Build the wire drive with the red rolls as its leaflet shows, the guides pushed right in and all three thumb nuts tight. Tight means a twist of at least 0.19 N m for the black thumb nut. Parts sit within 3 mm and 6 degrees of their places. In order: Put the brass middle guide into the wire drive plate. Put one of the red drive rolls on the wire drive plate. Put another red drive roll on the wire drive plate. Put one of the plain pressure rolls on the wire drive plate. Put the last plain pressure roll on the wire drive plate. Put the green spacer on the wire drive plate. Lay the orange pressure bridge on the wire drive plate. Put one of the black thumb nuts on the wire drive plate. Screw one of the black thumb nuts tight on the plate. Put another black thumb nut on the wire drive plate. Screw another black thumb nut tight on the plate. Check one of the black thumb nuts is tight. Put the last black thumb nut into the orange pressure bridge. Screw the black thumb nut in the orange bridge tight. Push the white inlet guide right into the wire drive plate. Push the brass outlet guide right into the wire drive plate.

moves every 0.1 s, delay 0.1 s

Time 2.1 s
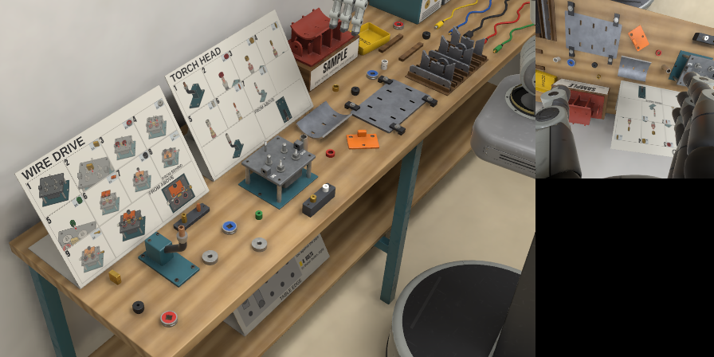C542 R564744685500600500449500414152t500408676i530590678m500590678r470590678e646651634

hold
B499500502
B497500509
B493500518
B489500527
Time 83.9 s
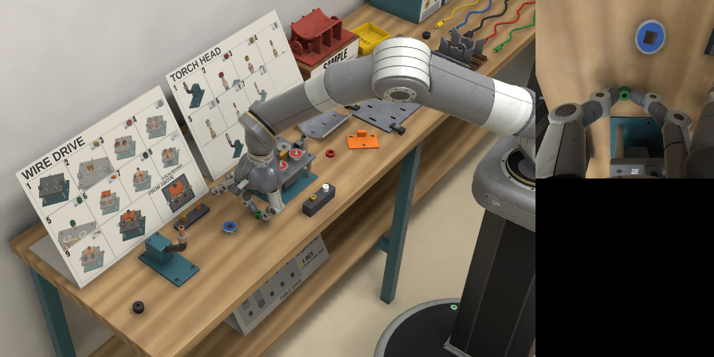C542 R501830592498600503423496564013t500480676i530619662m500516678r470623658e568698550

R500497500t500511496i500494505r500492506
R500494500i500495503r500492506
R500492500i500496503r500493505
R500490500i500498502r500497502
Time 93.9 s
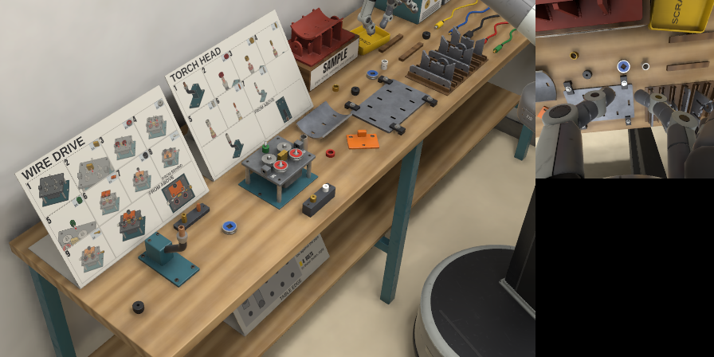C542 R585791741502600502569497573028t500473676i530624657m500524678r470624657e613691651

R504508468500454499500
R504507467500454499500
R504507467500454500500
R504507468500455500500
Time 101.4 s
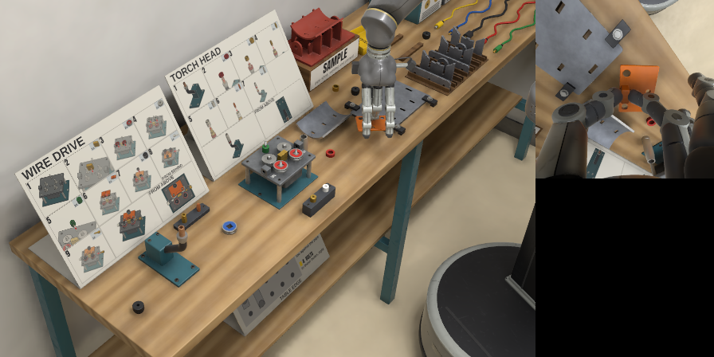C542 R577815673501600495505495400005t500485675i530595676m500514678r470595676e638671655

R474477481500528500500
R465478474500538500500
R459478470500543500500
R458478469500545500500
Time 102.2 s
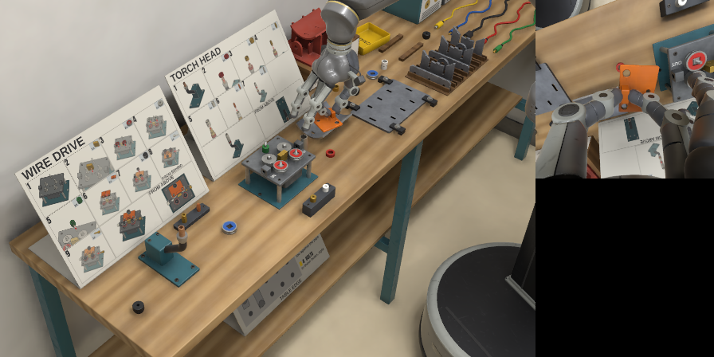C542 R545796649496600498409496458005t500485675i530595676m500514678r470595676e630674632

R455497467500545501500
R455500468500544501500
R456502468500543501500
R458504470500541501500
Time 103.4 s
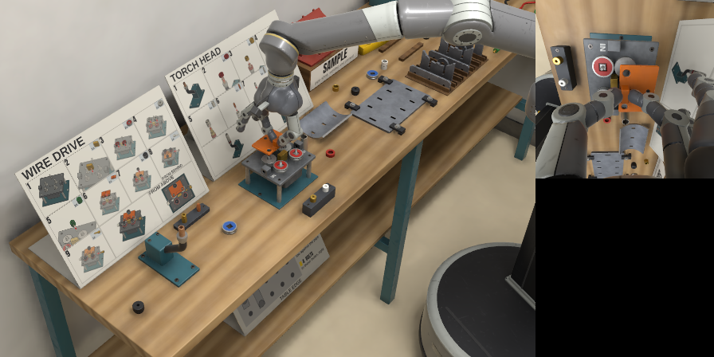C542 R512800625497600503424496564005t500485675i530595676m500514678r470595676e609707612

R501509500
R501512500
R500511500
R500507500
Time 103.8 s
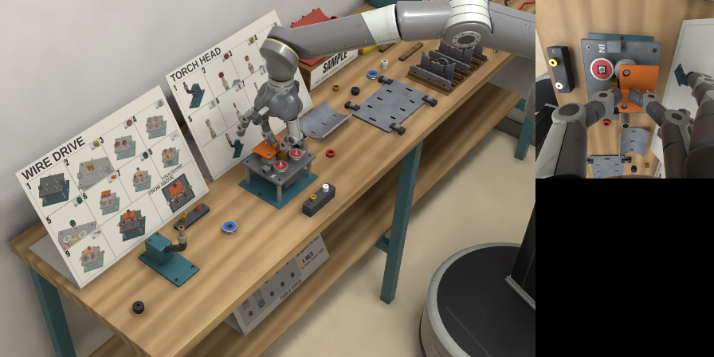C542 R512804625497600503423496564005t500485675i530595676m500514678r470595676e609708612

hold
hold
Rt500510496m500483493
Rt500501500m500498500
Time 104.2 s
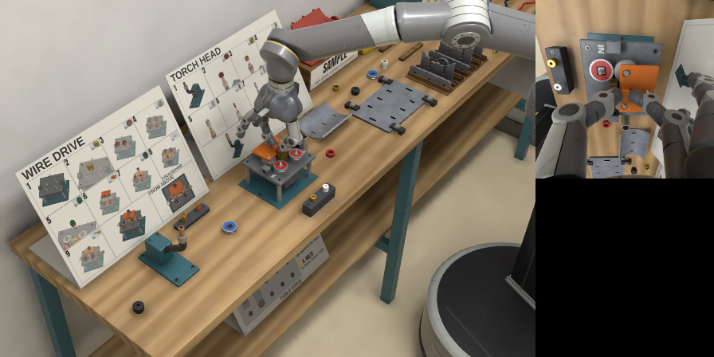C542 R512805625497600503423496564005t500485675i530595676m500514678r470595676e609708612

Rt500499500m500501500
Rt500497500m500502500
Rt500496500m500503499
Rt500491500i500507497m500506499r500507497
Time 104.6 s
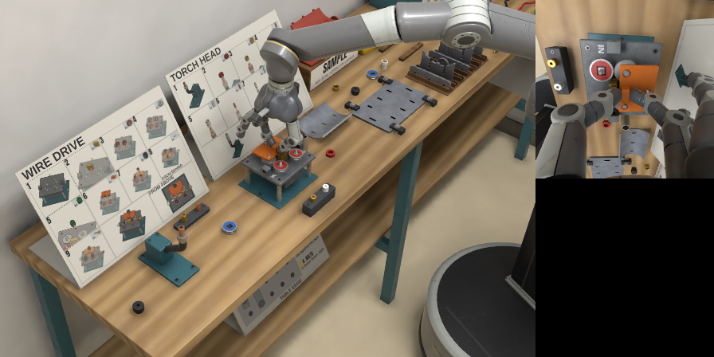C542 R512805625497600503423496564009t500484675i530595676m500517678r470595676e609708612

Rt500483501i500515492m500512500r500515492
Rt500481501i500517491m500510500r500517490
Rt500483501i500516490r500516490
Rt500492501i500515489r500514490
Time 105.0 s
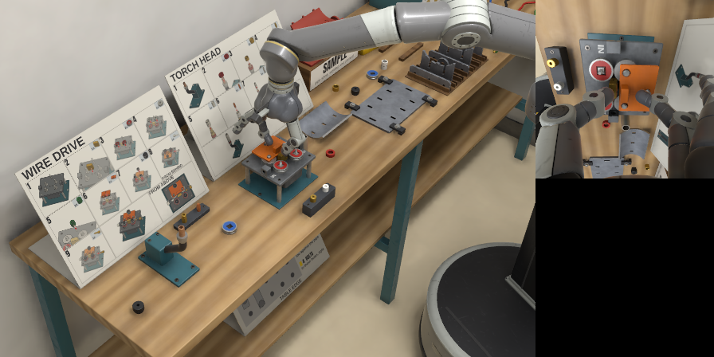C542 R512805625497600503424496564034t500469675i530610668m500527678r470610668e609708612

Rt500501501i500511491m500502501r500511492
R500499500t500504500i500508494m500502501r500508494
R502494501500501500500m500503501
R506484503500502500500t500503500i500502498
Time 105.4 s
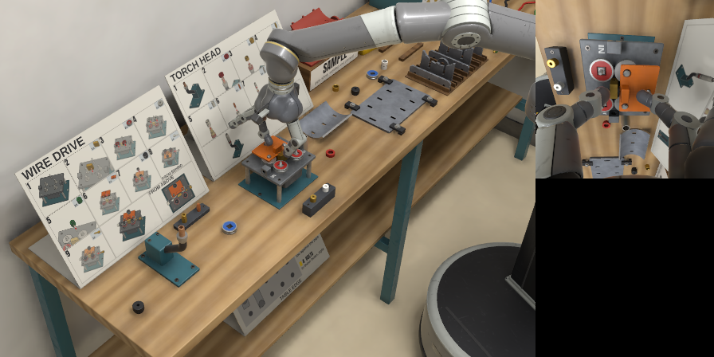C542 R513805625497600503424496564037t500467676i530623658m500528678r470624658e609708612

R515481506499503501500m500501500
R530489512499506501500r500501499
R542499517499509501500m500499500e524463491
R549504519499511501500r500502498
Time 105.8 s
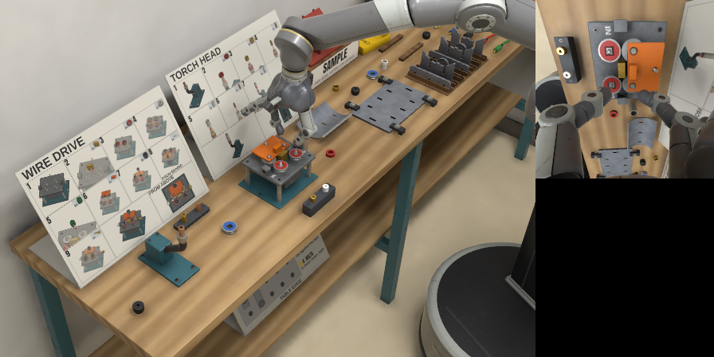C542 R522799629496600502429495570037t500469676i530624657m500529678r470623659e614698611

R552507521499512500500
R554508522499512500500
R553509522500511501500
R553508523500512501500
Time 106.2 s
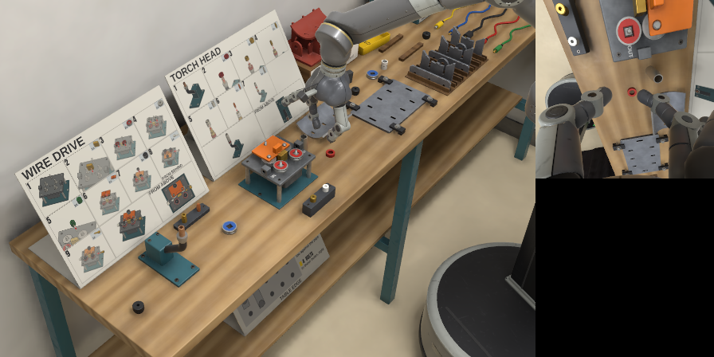C542 R545803639494600501442495582036t500469676i530624657m500529678r470623659e626682609

R551508525499512500500
R544509533499513500500
R535510542499513501500
R524509549499513501500
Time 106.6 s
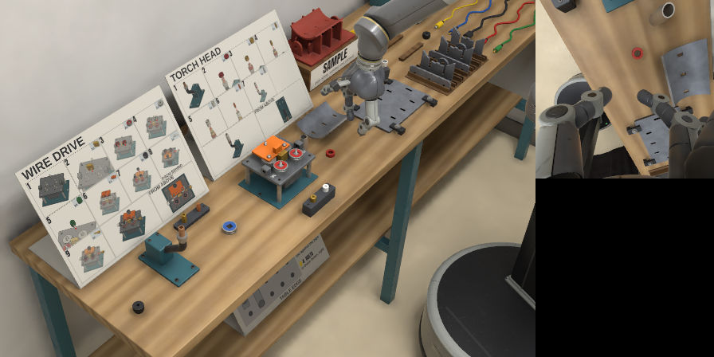C542 R566806652492600501459495591036t500469676i530624657m500528678r470623659e635672613

R513508554500513501500
R506508557500512501500
R502508557500512501500
R501507558500512502500
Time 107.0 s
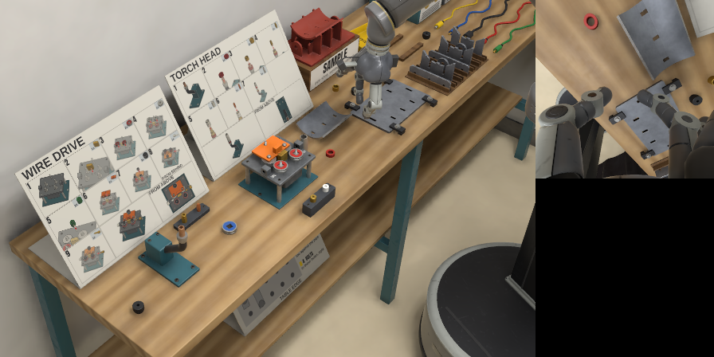C542 R571810676490599502478496597036t500469676i530624657m500528678r470623659e632673624

R501507558500511502500
R501507557500511502500
R501507556501512502500
R501507554501511502500
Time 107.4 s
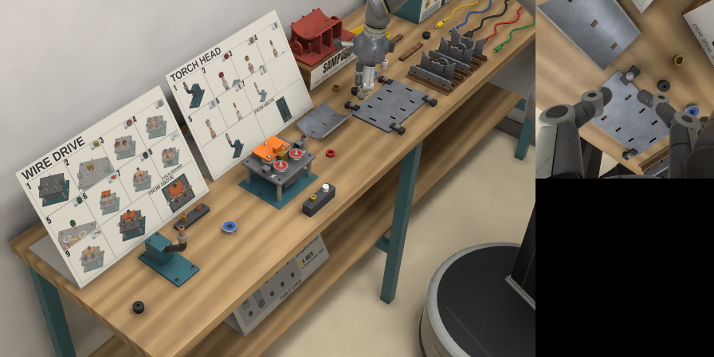C542 R571813702488599503495496600036t500469676i530624657m500528678r470623659e625680638

R501508547501510502500
R501512534501507502500
R501514519501504501500
R500509508
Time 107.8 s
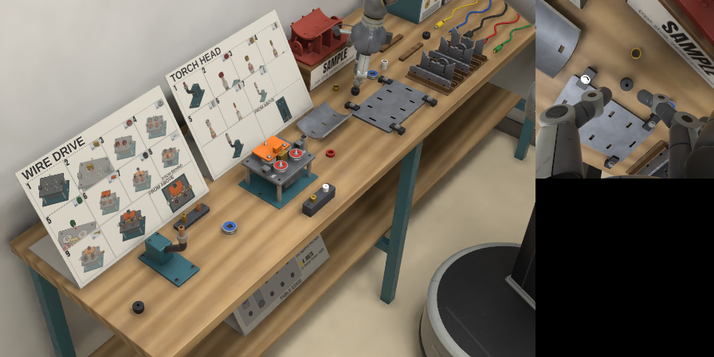C542 R571818720487599505508496600036t500469676i530624657m500528678r470623659e620687649

hold
hold
hold
hold
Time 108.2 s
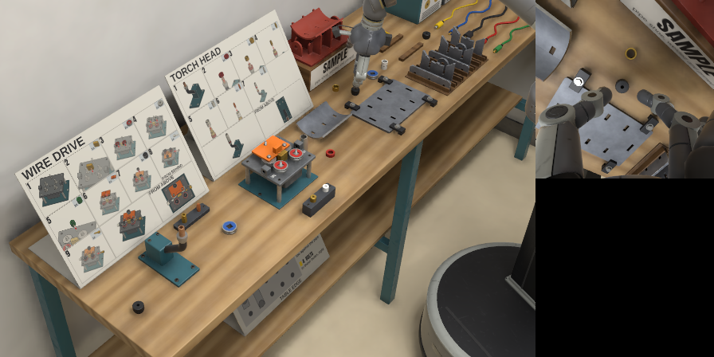C542 R571820721487599506509495599036t500469676i530624657m500528678r470623659e619689651

hold
R500500499
hold
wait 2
R500512500
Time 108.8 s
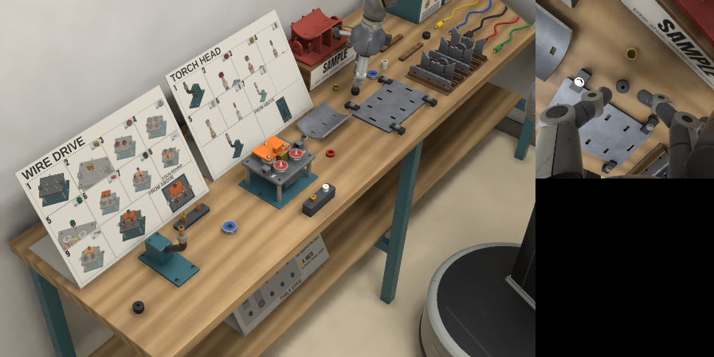C542 R571820721487599506509495599036t500469676i530624657m500528678r470623659e619689650

R500524500
R499525500
R500518500i500499501
R500508500
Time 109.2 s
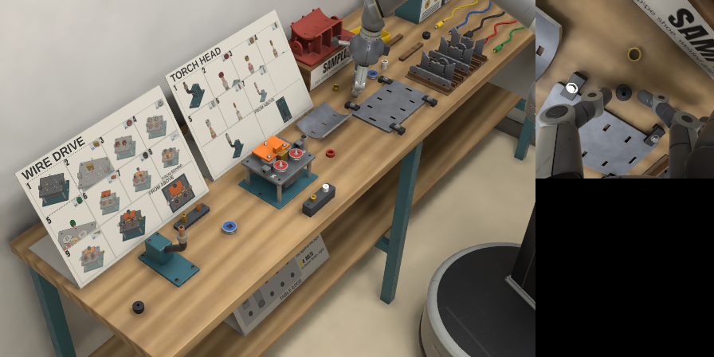C542 R571828721487599506510495599036t500469676i530624657m500528678r470623659e617694653

Ri500500501
R500500500i500501500
hold
Rt500505500m500495500r500502498
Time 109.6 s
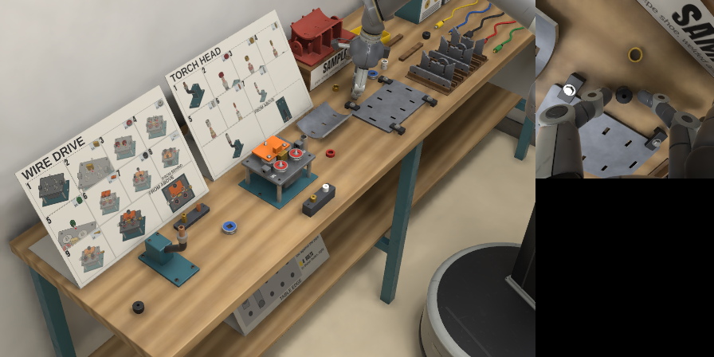C542 R571830721487599506509495599036t500469676i530625657m500528678r470623659e616695653

hold
Rt500505500m500495500
Rt500505500m500495500
Rt500505500m500495500
